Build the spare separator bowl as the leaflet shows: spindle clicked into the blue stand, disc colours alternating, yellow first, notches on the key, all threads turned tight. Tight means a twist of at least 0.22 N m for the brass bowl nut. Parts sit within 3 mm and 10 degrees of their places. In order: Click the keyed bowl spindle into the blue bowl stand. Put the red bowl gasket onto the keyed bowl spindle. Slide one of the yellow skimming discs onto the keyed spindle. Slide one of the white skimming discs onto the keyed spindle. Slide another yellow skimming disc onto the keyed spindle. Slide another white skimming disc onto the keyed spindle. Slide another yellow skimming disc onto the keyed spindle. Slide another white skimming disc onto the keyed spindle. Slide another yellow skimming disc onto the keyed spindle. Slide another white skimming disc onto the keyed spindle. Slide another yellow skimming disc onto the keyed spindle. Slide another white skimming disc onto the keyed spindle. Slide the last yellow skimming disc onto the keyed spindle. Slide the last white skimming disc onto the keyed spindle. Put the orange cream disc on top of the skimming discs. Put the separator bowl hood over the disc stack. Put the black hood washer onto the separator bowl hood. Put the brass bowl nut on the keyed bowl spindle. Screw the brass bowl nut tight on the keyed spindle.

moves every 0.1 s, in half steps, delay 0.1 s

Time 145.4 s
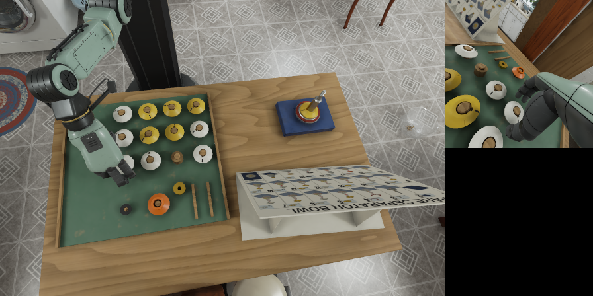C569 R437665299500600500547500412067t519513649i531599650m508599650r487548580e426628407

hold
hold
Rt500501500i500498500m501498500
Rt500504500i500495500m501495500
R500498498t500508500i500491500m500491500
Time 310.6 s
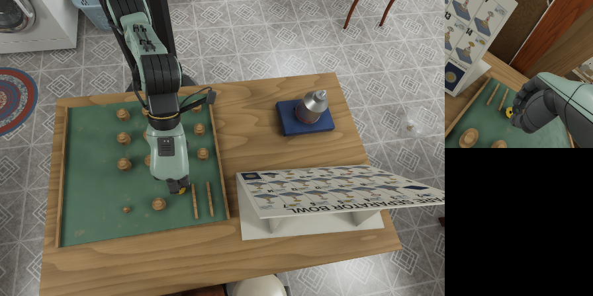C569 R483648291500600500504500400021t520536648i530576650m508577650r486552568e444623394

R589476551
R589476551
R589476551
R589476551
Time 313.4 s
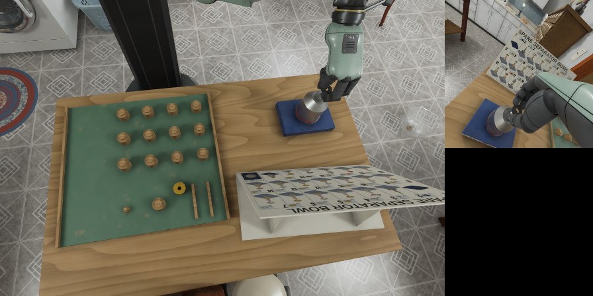C569 R578631345500600500505500400022t520535649i531575649m508577650r486552568e495601403

R500510498
R498510498
R498506500
R500506500
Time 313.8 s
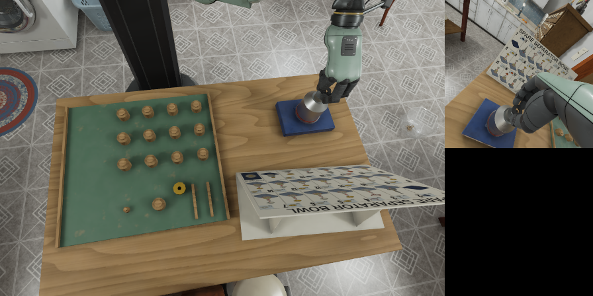C569 R578633344500600500505500400022t520535649i531575649m508577650r486552568e495601403

R500506500
hold
hold
hold
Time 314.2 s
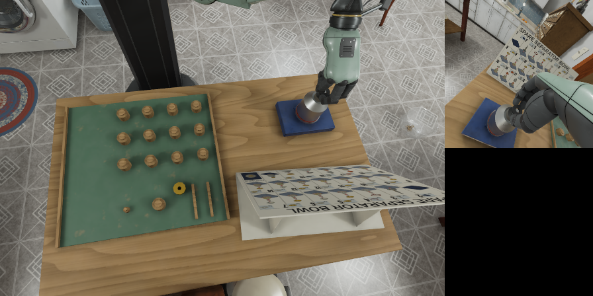C569 R578634344500600501505501400022t520535649i531575649m508577650r486552568e495601403

R500500500
R500502500
R500512500
R500522500
R500518500
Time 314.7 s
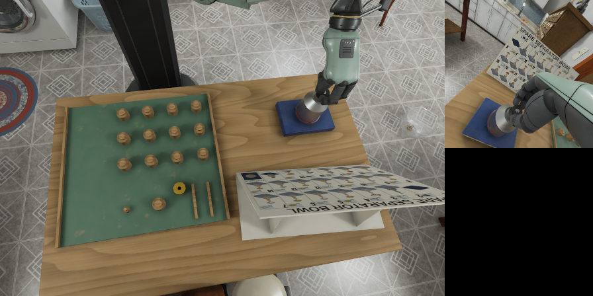C569 R578635344500600500505500400022t520535649i531575649m508577650r486552568e494601403

hold
hold
Rt501506499m500497499
R498502498498502500500t500502500i500499500m500499500
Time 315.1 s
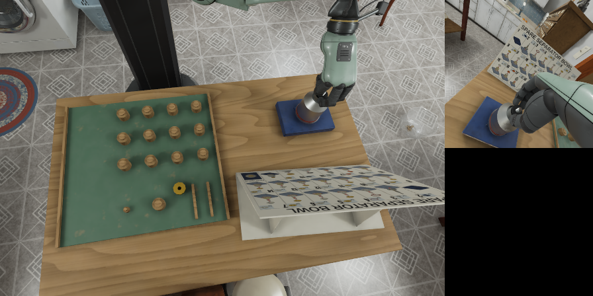C569 R578637344500600501505501400022t520535649i531575649m508577650r486552568e494602403

Rt500499500i500501500m500501500
R500502500500498500500
R500502500t500499500i500502500m500501500
Rm500501500
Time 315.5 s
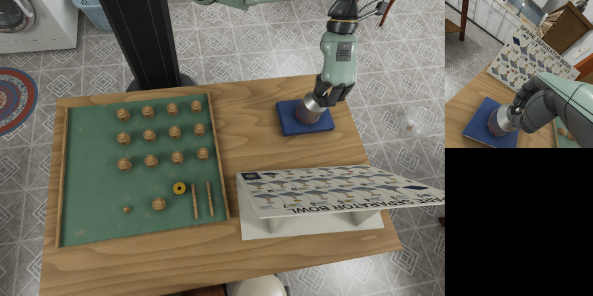C569 R578637344500600500505500400024t520534649i531576649m509578650r486552568e494602403

Rt500497500i500503500m500503500
R500496500t500493499i500507500m500507499r500499503
R500474500t500489499i500511500m500509500r500498507
R496452497m500508500r500497508
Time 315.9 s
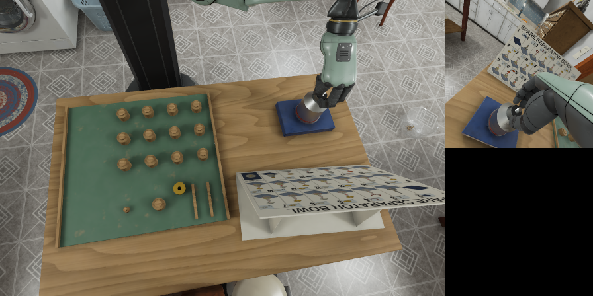C569 R578637344500600500506500400031t520531649i531580649m509581650r487551569e494602403

R485456492t500496500r500498507
R472472483r500499505
R452488470
R434500457
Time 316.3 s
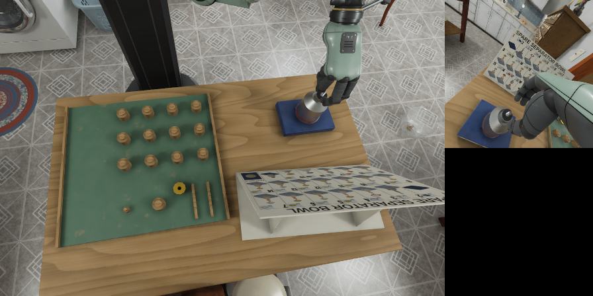C569 R576629343500600500506500400047t520523648i531588649m509589650r487548577e493602402

R421514449500498500500r500500501
R416524446
R413530448
R413532448500498502500
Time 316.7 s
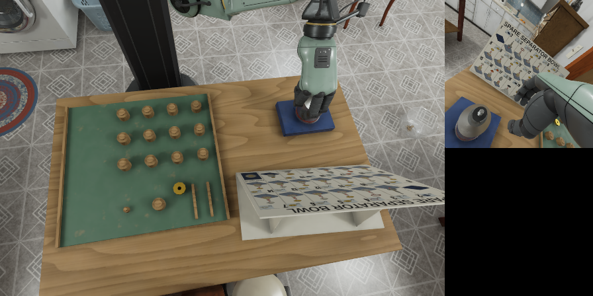C569 R558631332501600500507500400047t520523648i531589649m509589650r487548580e482609399

R416534446
R416534446
R414534446500498500500
R414534446
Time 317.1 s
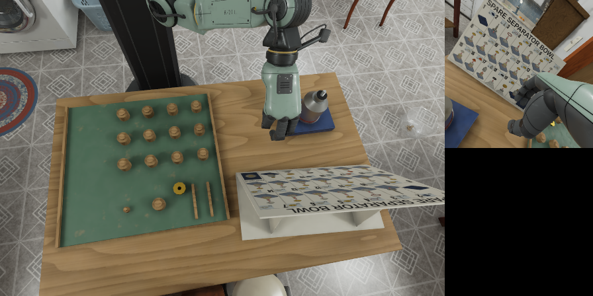C569 R540638320500600500508500400047t520523648i531589649m509589650r487548580e469616397

R413534448
R415532448
R416534446500498500500
R416534446
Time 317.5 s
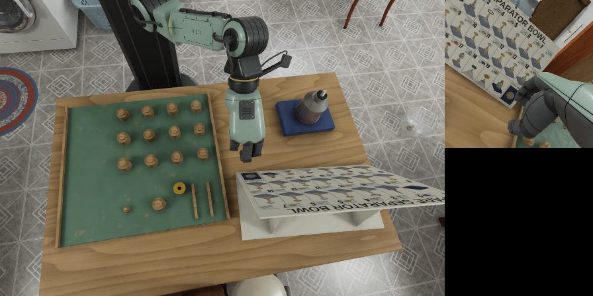C569 R523645310500600500509500400047t520523648i531589649m509589650r487548580e458620396

R416532446
R413534448498498502500
R413534448
R415532448
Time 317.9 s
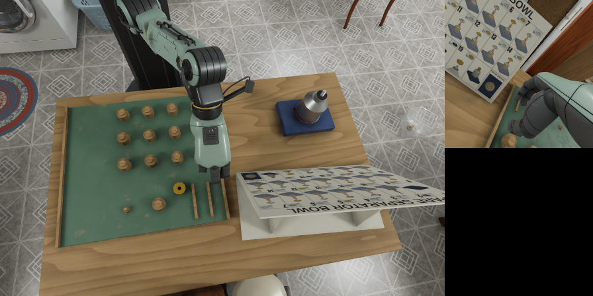C569 R501653297500600501511501401047t520523648i531589649m509589650r487548580e449622395

R421530451
R428530456500498500500
R443522464
R459514475
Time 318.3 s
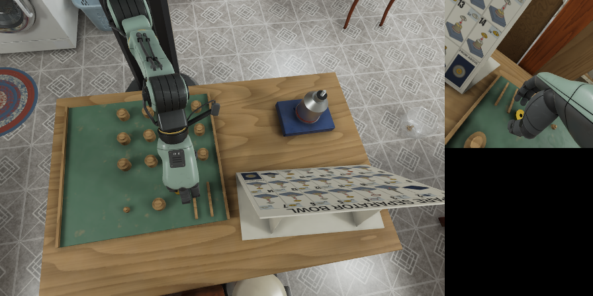C569 R484660286500600501512501401047t520523648i531589649m509589650r487548580e443622392

R480508487
hold
hold
hold
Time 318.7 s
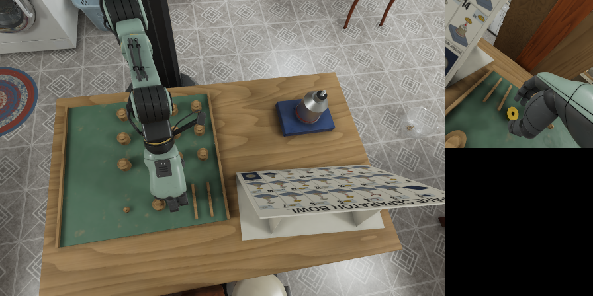C569 R478662283500600501512501401047t520523648i531589649m509589650r487548580e441622391

hold
R500514500
R500528500
R500532500
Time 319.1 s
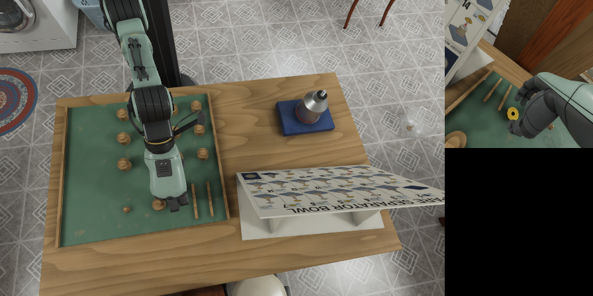C569 R478663283500600500512500401047t520523648i531589649m509589650r487548580e441622391

R500524500
R500514502
hold
hold
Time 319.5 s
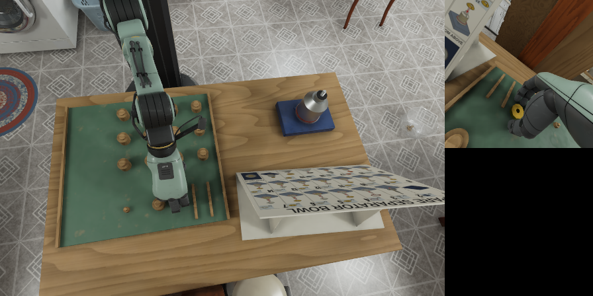C569 R478669283500600501512501401047t520523648i531589649m509589650r487548580e441623392

hold
Rt500503500i500498500m500496500
Rt500507500i500494500m500493500
Rt500510500i500491500m500490500
Rt500510500i500490500m500495500
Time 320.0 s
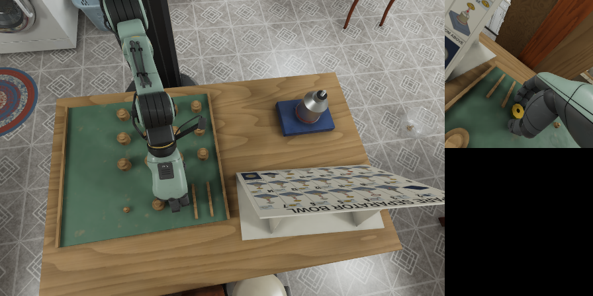C569 R478669283500600500512500401044t520524648i531588649m509587650r487548580e441623392

Rt500503500i500497500m500495500
Rt500497500i500497501m499500500
Rt500504499i499500500m499496499r500500499
Rt501511498i499497499m500494498r500500497
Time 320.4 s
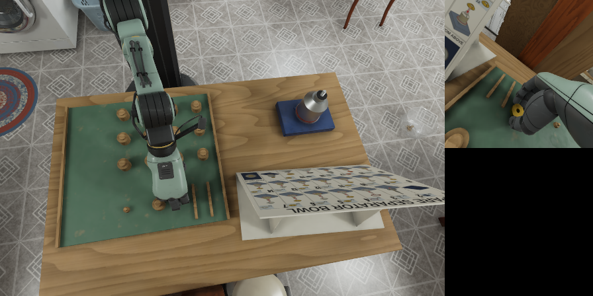C569 R478669283500600500512500401030t520531649i531579650m509581650r487548580e441623392

Rt501516496i499495498m500492497r500500496
Ri500494498
Rt500514496i499493498m500491497r500500497
Rr500500497
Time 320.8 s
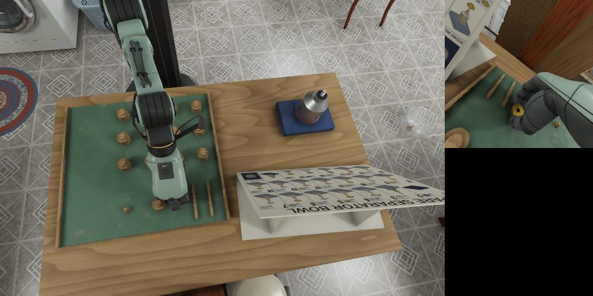C569 R478669283500600500512500401027t520533648i530579649m508580650r487548576e441623392

Rr500500497
Rt500514497r500501497
Rr500501497
R500498500
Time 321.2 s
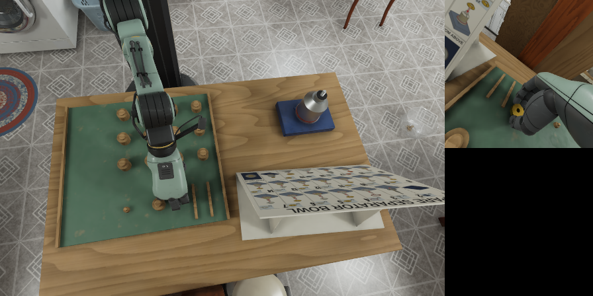C569 R478669283500600500512500401027t520533648i530578649m508580650r487549573e441623392

R500494500r500501497
R502478500
R502456500
R509450506500492500500i500494499r500501498
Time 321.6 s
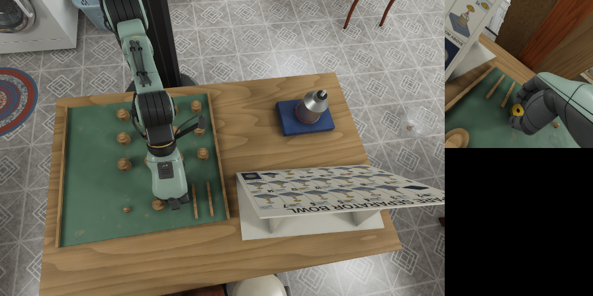C569 R478668283500600501512501401027t520532648i530578649m508580650r487550569e441623392

R524456514500482500500
R544464527500470500500
R563470538500458500500
R574472546500450500500
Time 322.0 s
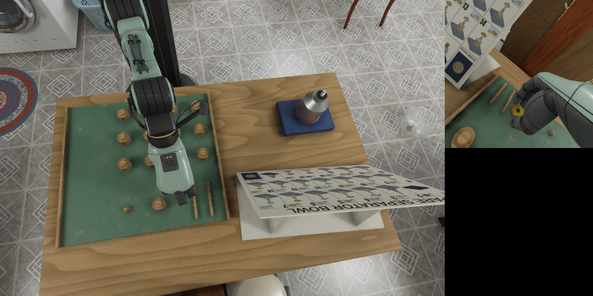C569 R482658285500600500521500402027t520533648i531578650m508580650r487551567e442622392

R579468549500444500500
R581466551502442498500
R581468551502444498500
R583468552502444498500
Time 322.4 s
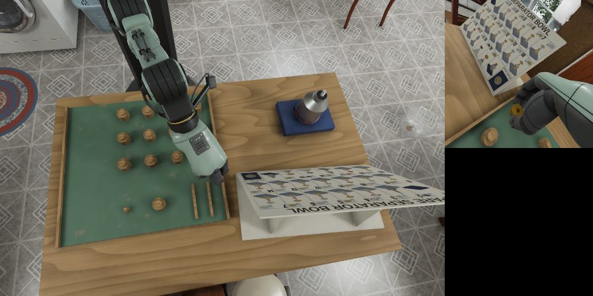C569 R499651295499600499557500418027t520533648i531577650m509580650r487551567e445622391

R583468552502442498500
R583466552502442498500
R581468551502444500500
R581466550500444500500
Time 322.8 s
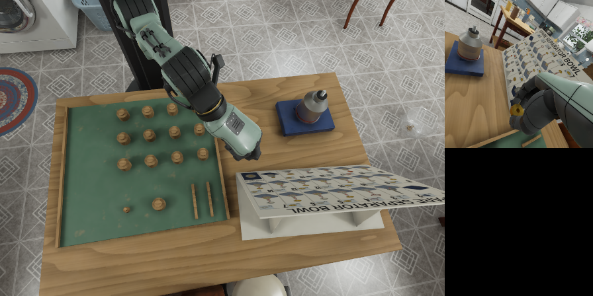C569 R519643308500600500589500454027t520533648i531577650m509580650r487551567e451619387

R583466550502442498500
R583466552502442498500
R583468552502444498500
R581468551502444498500
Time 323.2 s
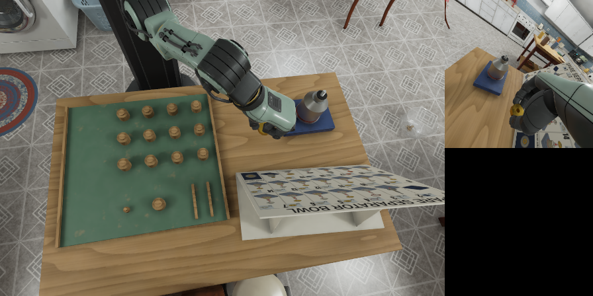C569 R537636319499600499600501496027t520533648i531577650m509580650r487551567e461612380

R581466551502444498500
R583468552502444500500
R583470552500444500500
R579476549500446498500
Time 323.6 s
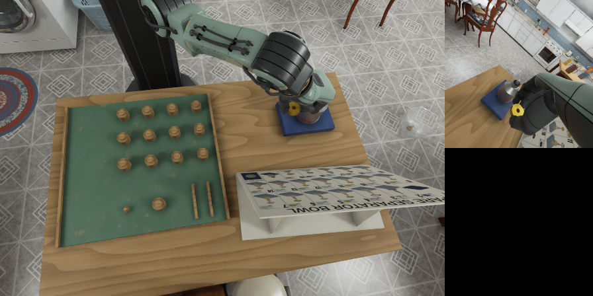C569 R555630330499600500592501538027t520533648i531577650m509580650r487551567e475601374

R574486546502450498500
R566492541502456500500
R555496535500464498500
R542500527500472498500
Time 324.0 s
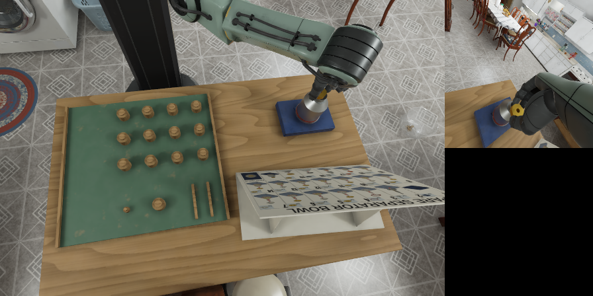C569 R572626340499600500571501570027t520533648i531577650m509580650r487551567e491585371

R524510516500484498500
R509514508498494498500
hold
R500500500500500500500
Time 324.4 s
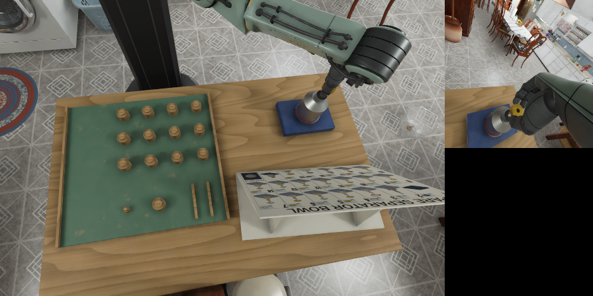C569 R578628344500600500560500580027t520533648i531577650m509580650r487551567e497578371

hold
R500500500
hold
hold
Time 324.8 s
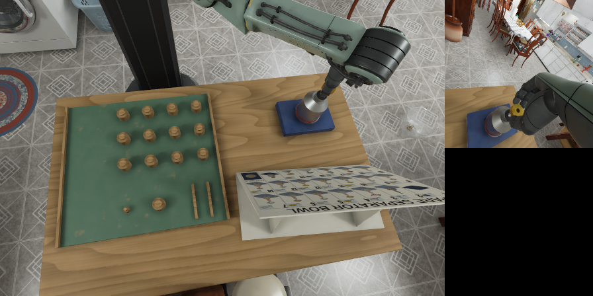C569 R578629344500600500560500580027t520533648i531577650m509580650r487551567e497578371

R498502500
R496506499
R496508499
R498508500
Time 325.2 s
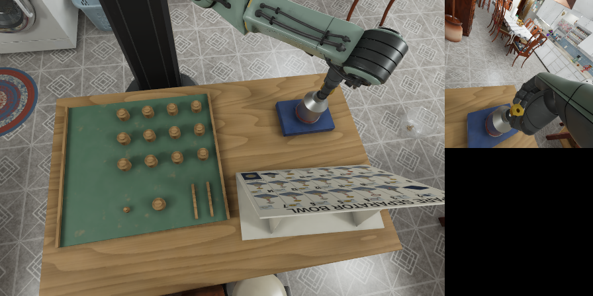C569 R578630344500600500560500580027t520533648i531577650m509580650r487551567e497578371

R500508500
R500508500
R500508500
R500510500
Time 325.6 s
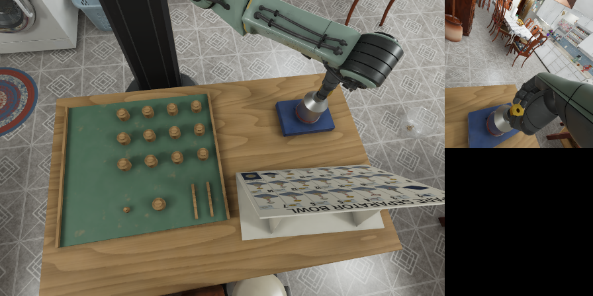C569 R577632344500600500560500580027t520533648i531577650m509580650r487551567e497578371

R500508500
R500506500
hold
hold
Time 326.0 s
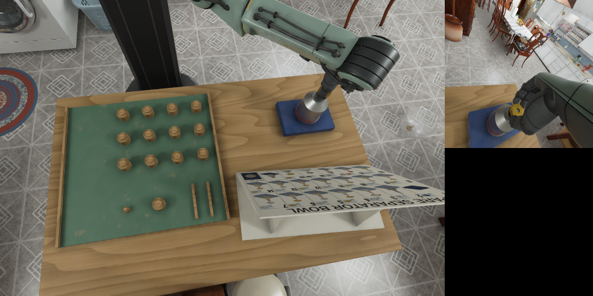C569 R577633344500600500560500580027t520533648i531578650m509579650r487551567e497579371

R500504500500516500500
R500504500500532500500
R500502500500544500500
R500502500500554500500
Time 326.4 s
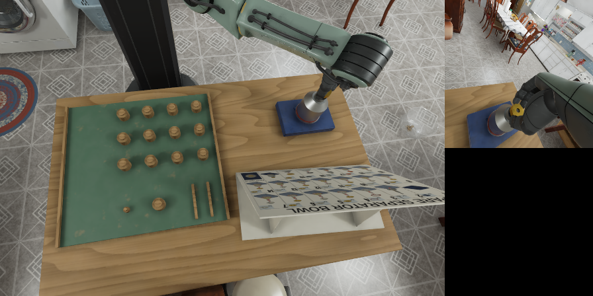C569 R577633344500600500569500572027t520533648i531577650m509579650r487551567e494584373

R502504502500558500500t502515497i499495499m499491497r500501500
R502504502500562500500
R502502502500570500500
R502504502500576500500
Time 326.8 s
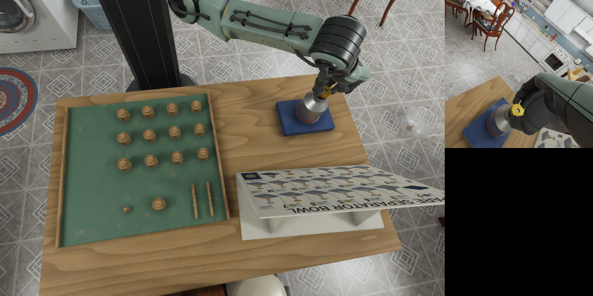C569 R577633345500600500593500537027t520532649i531577650m508579650r486552567e486597380

R502504502498576500500
R502504502498574500500
R502504502500574500500
R502504502500576500500
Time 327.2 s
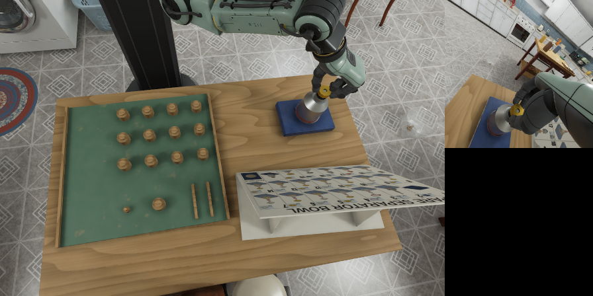C569 R578633345500600500598500481027t520533649i531577650m508579650r486552567e481607391

R504504503498576500500
R504502503498574500500
R504502503498574502500
R504504503500574502500
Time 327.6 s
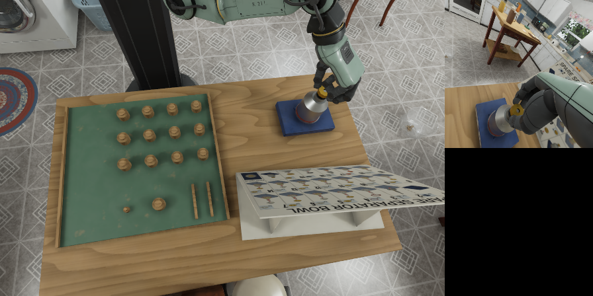C569 R578633345501600501573500431027t520533649i531577650m508579650r486552567e482609399

R504502503500576500500
R504502501498578502500
R504504501498580502500
R504502501500576502500
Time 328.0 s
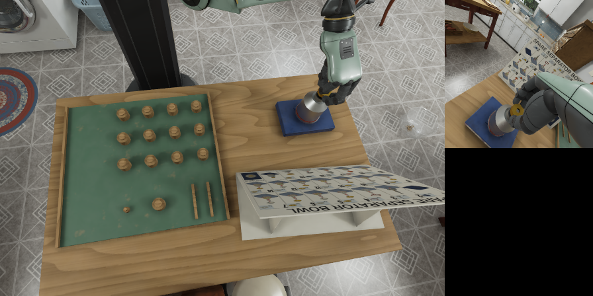C569 R578633345500600501524500403027t520533649i531577650m508579650r486552567e491604402

R504502501500570502500
R504502501500568502500
R502502500500558500500
R504502501500544500500
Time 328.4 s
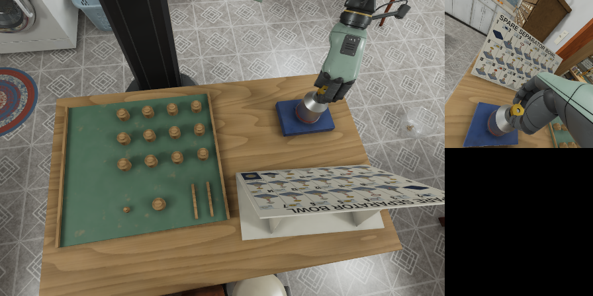C569 R578633344500600500470500405026t519533649i531577650m508580650r486552567e503592402

R504502501500536502500
R504502501500532502500
R504502501500532500500
R504502501500532498500
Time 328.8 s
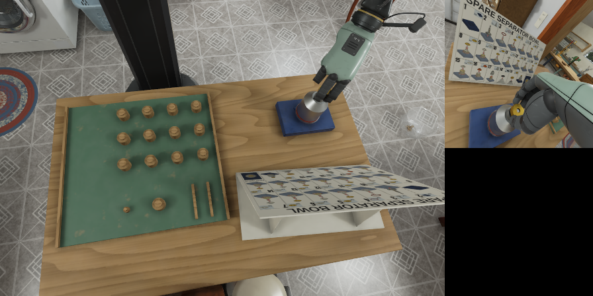C569 R578633344500600500445500416026t519533649i531577650m508580650r486552567e511580399

R502502500500528500500
R502502502500516500500
hold
R502502500502502500500
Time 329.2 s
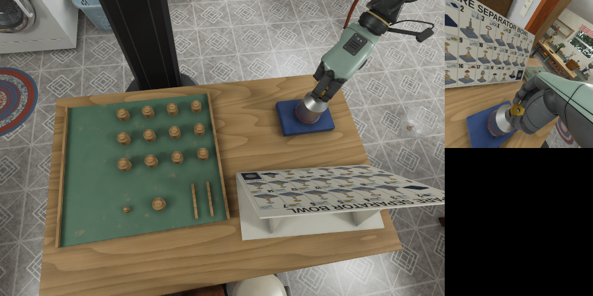C569 R578633344500600499429500430026t519533649i531578650m508580650r486552567e516570397

hold
hold
R502502502500498500500t501509498i499496499m500493498
R502502502500496500500t500502500i500499500m500498500
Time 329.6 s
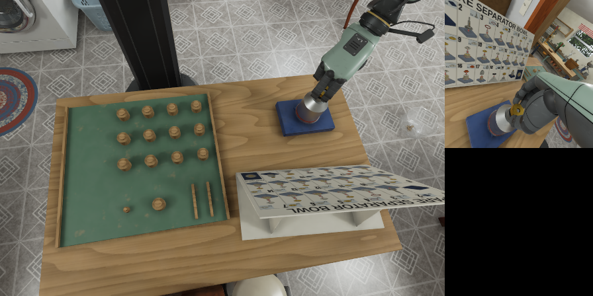C569 R578633344500600500428500431026t519534649i531578650m508580650r486552567e517568397

R502504502500488500500t500499500i500501500m500501500
R500506502500476500500
R497506504500464500500t500499500i500501500m500501500
R498504502500458500500t500499500i500501500m500501500
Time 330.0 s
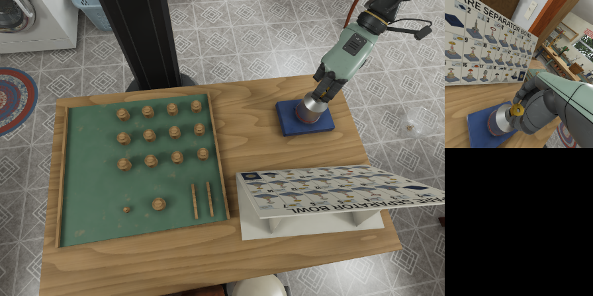C569 R578633344500600500433500426029t519532649i531579650m508582651r486552567e514575398

R498502502500454500500t500496500i500504500m500504500
R500500502500452500500t500493500i500507500m500506500r500498504
R500500502500444498500m500504500r500497507
R498500500500434498500t500497500i499504500r500497509
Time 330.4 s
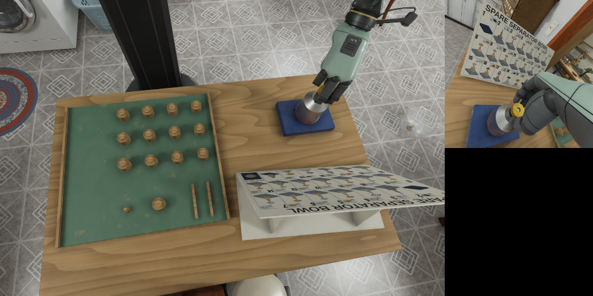C569 R578634345499600500464500407037t519528649i531583650m508586651r487551568e505590402

R498502500500428500500m501499499r500498507
R498500500500426500500r500500505
R498500500500424498500r500500503
R498502500500424498500r500500502
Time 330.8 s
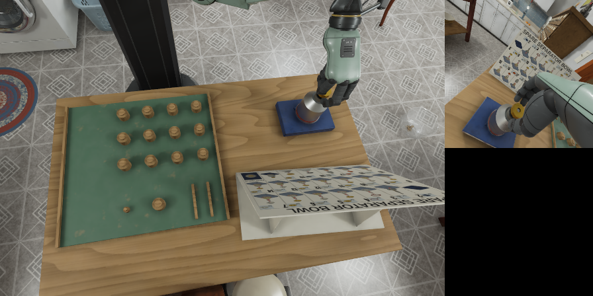C569 R578634345499600500517500401043t519525649i530587650m508587650r487548577e493603403

R498502498500426498500
R500500498500426498500
R500500500502428498500
R498500500502428498500
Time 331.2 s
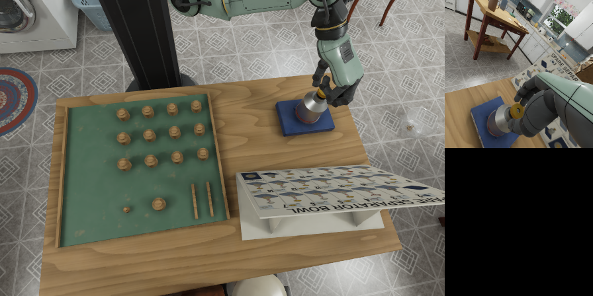C569 R578634344499600499568500427043t519525649i530587650m509586650r487548579e483609400

R498500498502426498500
R500500498502426500500
R500500498502426500500
R500502500502426500500
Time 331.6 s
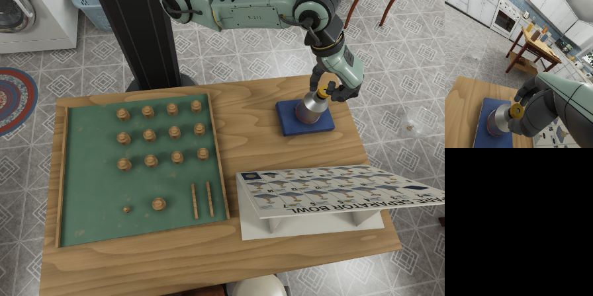C569 R578634344499600499597500474043t519525649i530587650m509586650r487548579e481608392

R500500500504424499500
R500498498504426501500
R500498498502430500500
R500498500502432500500
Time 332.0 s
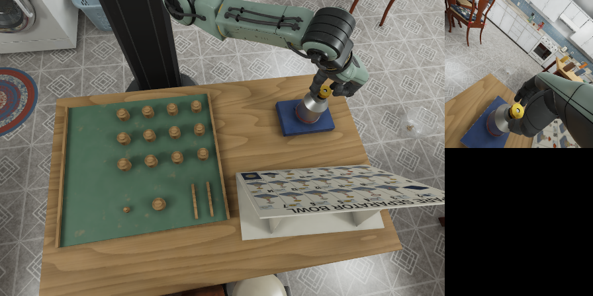C569 R578634344500600499595501531043t519525649i530587650m509586650r487548579e486599382

R500498500502440500500
R498498500502454500500
R498498500502464500500
R500498498500466500500
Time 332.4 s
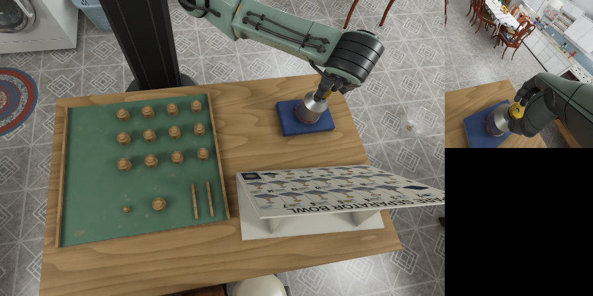C569 R578634344500600500572500569043t519525649i530587650m509586650r487548579e493586374

R500498500500466500500
R500500500500468500500
R500500500500480500500
hold
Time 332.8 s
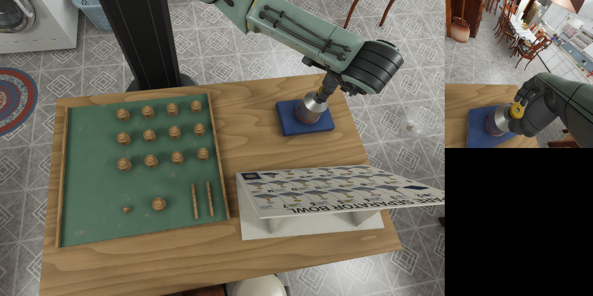C569 R578634344500600500552500585043t519525649i530587650m509586650r487548579e499573369

hold
hold
Rt500504500i500496500m500497500
Rt500506500i500494500m500495500
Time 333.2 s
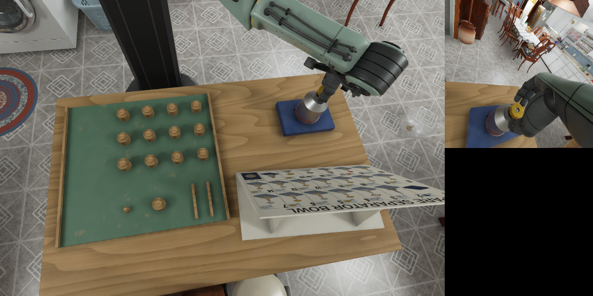C569 R578634344500600500550500587043t519525649i530587650m509586650r487548579e500571369

Rt500506500
Rt500505500i500494500m500495500
Rt500500499i500495500m500495500
Rt500502499i500499499m499500500
